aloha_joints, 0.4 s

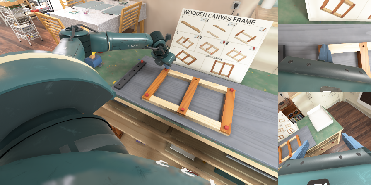R joints 23 102 27 125 -80 82 43, 374 -347 1286, 76 3 -64, -1 -100 -6, 110. L joints 71 66 -81 85 -113 52 31, 585 437 915, 54 5 -84, 9 -100 0, 0. Torso joints 407. Base. Head 51 46. Camera 79 61 1336, 44 54 -72, 77 -64 0
[1.238, 1.151, -1.410, 1.482, -1.977, 0.907, 0.539, 0.00, 0.396, 1.785, 0.474, 2.185, -1.396, 1.436, 0.750, 1.00, 0.407, 0.000, 0.000, 0.000, 0.882, 0.799]

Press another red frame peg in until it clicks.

[1.309, 1.193, -1.422, 1.501, -1.925, 0.967, 0.519, 0.24, 0.395, 1.787, 0.474, 2.186, -1.396, 1.434, 0.752, 1.00, 0.407, 0.000, 0.000, 0.000, 0.882, 0.799]
